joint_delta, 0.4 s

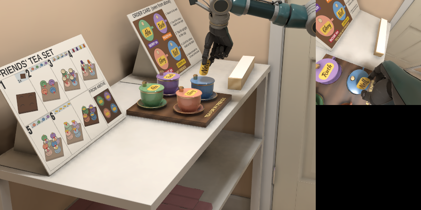R joints 11 22 -23 103 6 -104 126, 478 -188 933, 26 33 -91, -13 -92 -37, 10, tips 15 30 125, 15 67 125, 7 43 73, -10 41 65, -21 39 59. Torso joints 893. Base. Camera -64 1401 1433, 39 -85 -36, -91 -41 -2

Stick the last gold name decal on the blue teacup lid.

R498492493483487517506499t500500500i500496500m500501501r500499501l500500499 B500500500
